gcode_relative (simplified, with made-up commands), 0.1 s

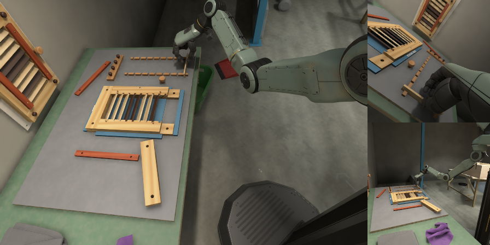R 769 -81 68, 4 5 -100, 70 71 6, 13, tips 20 40 149, 31 72 150, 8 72 150, -13 48 80. Base. Camera 60 408 746, 50 -30 -81, -62 -78 -10

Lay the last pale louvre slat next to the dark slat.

G91 G1 X-0.7 Y0.2 Z-8.2
